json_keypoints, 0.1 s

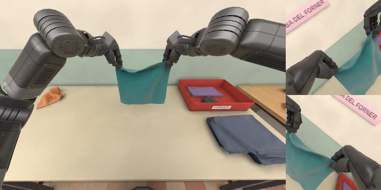R 536 -106 388, 39 17 -90, 88 23 42, 0, tips 17 41 125, 22 54 126, 4 50 126, -13 47 122, -28 49 109. L 535 106 387, 39 -18 -90, -87 25 -43, 0, tips 15 -40 125, 21 -51 126, 4 -52 126, -13 -47 122, -28 -49 110. Base. Head 0 34. Camera 122 0 548, 78 0 -63, 0 -100 0
{"right": {"points": [489.1, -126.0, 496.4, 527.5, -108.1, 383.7, 545.0, -103.5, 392.2], "thumb": [16.7, 41.5, 125.5], "index": [21.6, 54.3, 126.3], "middle": [4.0, 49.7, 126.2], "ring": [-12.8, 47.2, 122.0], "little": [-27.6, 48.7, 109.4]}, "left": {"points": [488.5, 128.4, 494.9, 526.5, 108.8, 382.3, 543.9, 103.9, 390.8], "thumb": [15.5, -39.9, 124.7], "index": [21.4, -51.4, 125.9], "middle": [4.0, -52.3, 126.2], "ring": [-12.7, -47.1, 121.7], "little": [-28.0, -48.9, 109.6]}, "base": [0.0, 0.0, 0.000], "head": [-0.001, 0.601]}

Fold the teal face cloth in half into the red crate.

{"right": {"points": [488.7, -126.0, 496.6, 527.0, -108.1, 383.9, 544.6, -103.6, 392.4], "thumb": [19.4, 78.6, 106.0], "index": [19.2, 33.0, 116.3], "middle": [4.9, 38.9, 120.3], "ring": [-12.8, 47.1, 122.0], "little": [-27.5, 48.7, 109.4]}, "left": {"points": [488.1, 128.4, 495.1, 526.1, 108.8, 382.6, 543.5, 103.9, 391.1], "thumb": [19.8, -74.6, 106.6], "index": [19.1, -31.5, 116.0], "middle": [4.8, -41.5, 120.5], "ring": [-12.7, -47.0, 121.7], "little": [-27.9, -48.8, 109.6]}, "base": [-2.1, -63.1, 0.005], "head": [-0.002, 0.601]}
